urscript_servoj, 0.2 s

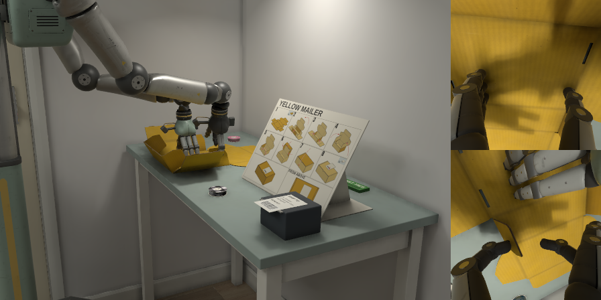R joints 29 -10 1 52 -21 -75 -49, 624 -49 54, 8 25 -96, 28 92 26, 44, tips 0 -32 129, 23 100 132, 0 30 130, -23 103 129. L joints 20 -5 -20 63 -18 -82 -56, 539 51 17, 1 -1 -100, 7 100 -1, 126, tips 0 76 145, 23 -74 147, 0 -74 146, -23 -74 147. Torso joints 924. Base. Camera -198 -1560 526, 48 84 -27, 87 -49 0
servoj([0.5088, -0.1756, 0.0088, 0.9141, -0.3652, -1.3131, -0.8516]) # right
rq_move(166) # right
set_thumb([0.000, -0.032, 0.129]) # right
set_index([0.023, 0.100, 0.132]) # right
set_middle([0.000, 0.030, 0.130]) # right
set_ring([-0.023, 0.103, 0.129]) # right
servoj([0.3476, -0.0859, -0.3481, 1.0973, -0.3160, -1.4281, -0.9740]) # left
rq_move(0) # left
set_thumb([0.000, 0.076, 0.145]) # left
set_index([0.023, -0.074, 0.147]) # left
set_middle([0.000, -0.074, 0.146]) # left
set_ring([-0.023, -0.074, 0.147]) # left
set_torso([0.924])
set_base([0.000, 0.000, 0.0000])

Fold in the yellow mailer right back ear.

servoj([0.5381, -0.2026, 0.0489, 0.8279, -0.3577, -1.2471, -0.8529]) # right
set_thumb([0.000, -0.032, 0.130]) # right
set_index([0.023, 0.103, 0.128]) # right
set_middle([0.000, 0.031, 0.131]) # right
servoj([0.3487, -0.0798, -0.3669, 1.0649, -0.3052, -1.3978, -0.9702]) # left
rq_move(18) # left
set_thumb([0.000, 0.068, 0.147]) # left
set_index([0.023, -0.066, 0.149]) # left
set_middle([0.000, -0.073, 0.147]) # left
set_ring([-0.023, -0.073, 0.147]) # left
set_torso([0.923])
set_base([0.000, 0.000, 0.0003])
